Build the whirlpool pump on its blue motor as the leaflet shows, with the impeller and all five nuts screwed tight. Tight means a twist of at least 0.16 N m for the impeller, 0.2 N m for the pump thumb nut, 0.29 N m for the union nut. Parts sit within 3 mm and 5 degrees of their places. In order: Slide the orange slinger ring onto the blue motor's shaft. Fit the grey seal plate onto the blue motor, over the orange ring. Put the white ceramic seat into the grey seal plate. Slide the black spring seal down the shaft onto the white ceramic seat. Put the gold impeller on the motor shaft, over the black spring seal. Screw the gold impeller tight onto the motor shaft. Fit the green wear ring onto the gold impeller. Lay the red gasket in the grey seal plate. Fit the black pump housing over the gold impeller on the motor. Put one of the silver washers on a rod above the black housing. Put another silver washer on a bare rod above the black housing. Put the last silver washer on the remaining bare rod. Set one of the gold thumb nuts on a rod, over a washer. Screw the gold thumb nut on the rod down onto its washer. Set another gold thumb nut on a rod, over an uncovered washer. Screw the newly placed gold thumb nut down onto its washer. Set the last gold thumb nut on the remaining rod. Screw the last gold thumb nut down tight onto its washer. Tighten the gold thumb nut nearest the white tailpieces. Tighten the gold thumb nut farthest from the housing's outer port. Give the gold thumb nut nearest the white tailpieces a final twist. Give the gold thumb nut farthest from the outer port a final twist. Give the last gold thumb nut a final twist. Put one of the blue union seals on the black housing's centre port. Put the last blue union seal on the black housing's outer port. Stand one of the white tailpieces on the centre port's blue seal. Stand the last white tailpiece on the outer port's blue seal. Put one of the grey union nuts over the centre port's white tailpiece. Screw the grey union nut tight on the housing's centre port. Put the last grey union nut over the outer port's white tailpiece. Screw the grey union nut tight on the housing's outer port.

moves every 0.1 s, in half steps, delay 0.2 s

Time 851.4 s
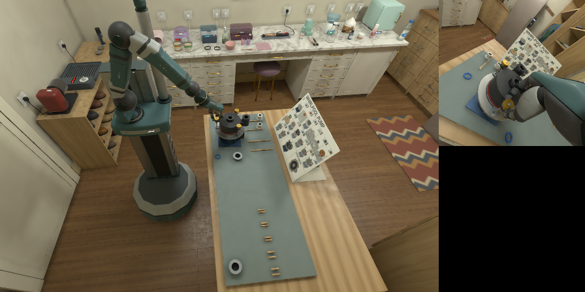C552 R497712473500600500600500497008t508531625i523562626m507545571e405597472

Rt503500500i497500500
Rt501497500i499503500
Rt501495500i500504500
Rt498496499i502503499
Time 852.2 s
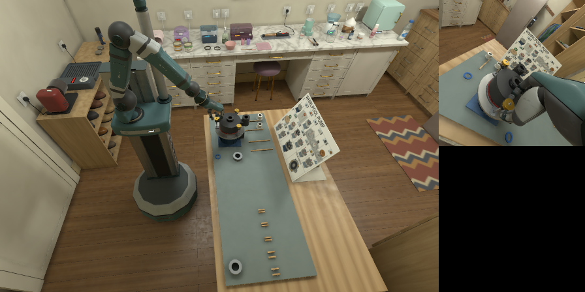C552 R497712473500600500600500497017t516525624i516568626m507545571e405597472

Rt501512499i500489498
Rt510515498i493485496
Rt512516498i491484495
Rt513509499i493488496
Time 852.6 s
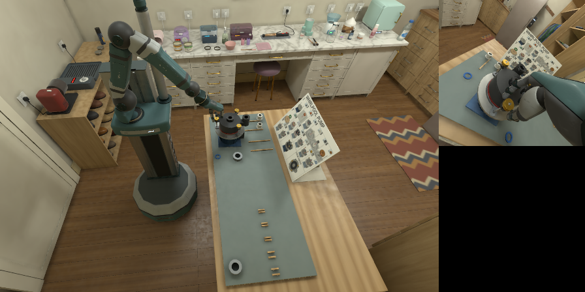C552 R497712473500600500600500497004t501533624i531559625m507545571e405597472

Rt514509498
Ri494488495
Rt514512496i494487494
Rt513514496i493487494
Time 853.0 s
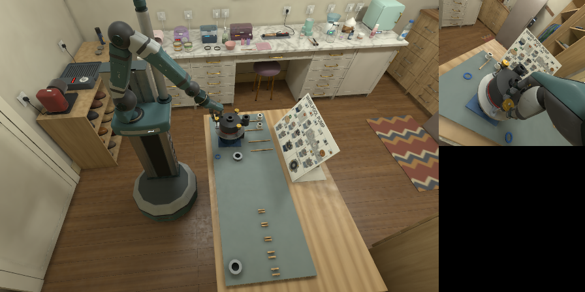C552 R497712473500600500600500497004t504533625i527559626m507545571e405597472

Rt513515495i494486494
Rt512516494i494484494
Rt511517494i497483494
hold
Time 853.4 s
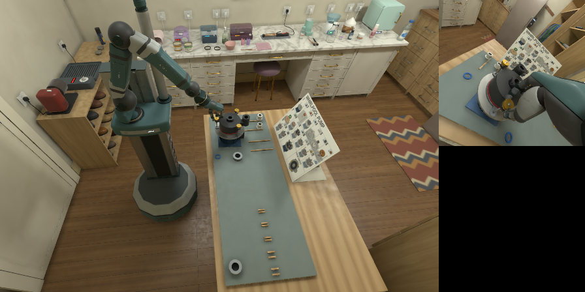C552 R497712473500600500600500497009t510530625i521563626m507545571e405597472

Rt502498500i499501500
Rt501495500i499504500
Rt499495500i499504500
Rt494497500i505502500
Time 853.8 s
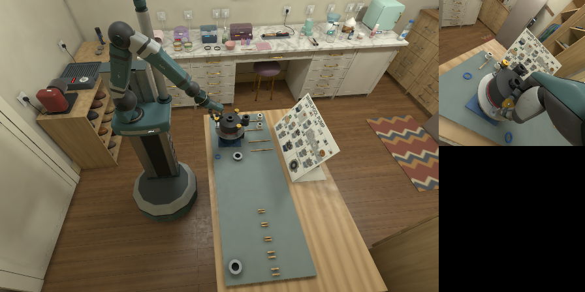C552 R497712473500600500600500497011t517529625i515564626m507545571e405597472

Rt487502500i511499500
Rt484506500i515495500
Rt488508499i512493499
Rt497510499i504491498
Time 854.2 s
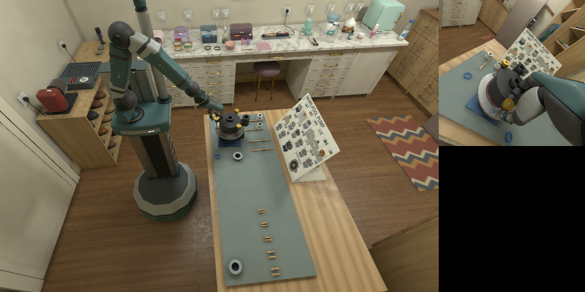C552 R497712473500600500600500497016t511525625i520567626m507545571e405597472

Rt507513499i496487497
Rt512516498i492484495
Rt514510499i493488496
Ri493488496
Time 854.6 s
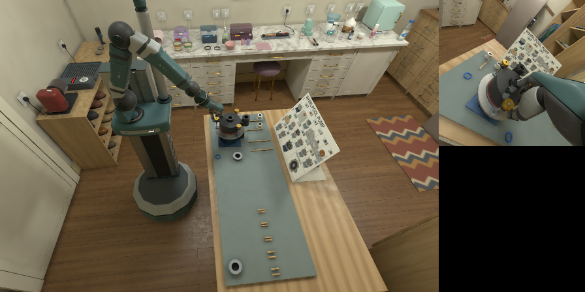C552 R497712473500600500600500497002t502535624i530558625m507545571e405597472

Rt513510498
Rt513511497i493488495
Rt513513496i493487494
Rt513514495
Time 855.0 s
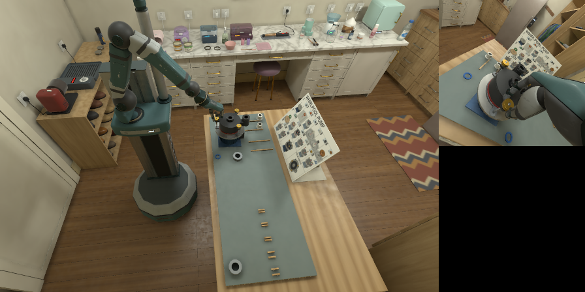C552 R497712473500600500600500497004t505533625i527559626m507545571e405597472

Rt513515495i495485494
Ri496485494
hold
Rt506499500i497501500
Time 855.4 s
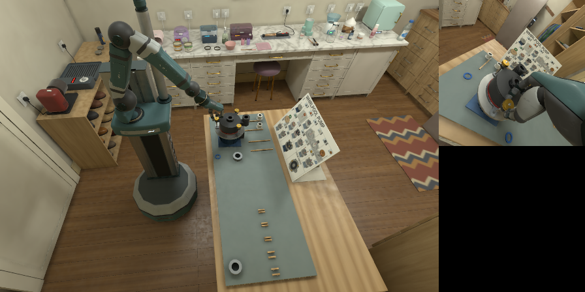C552 R497712473500600500600500497008t509531625i522562626m507545571e405597472

Rt505496500i498504500
Rt505495500i499505500
Rt499497500i503503500
Rt492500500i508499500
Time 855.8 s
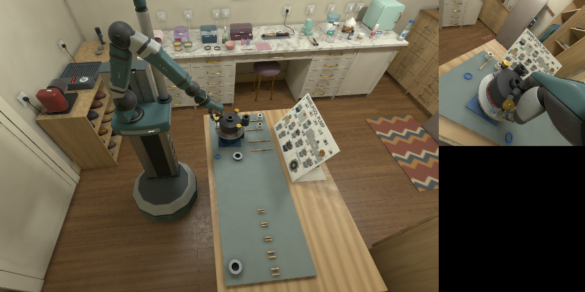C552 R497712473500600500600500497013t512528625i518565626m507545571e405597472

Rt488504500i512495500
Rt488507500i511493500
Rt494509500i505492499
Rt504512499i498489498
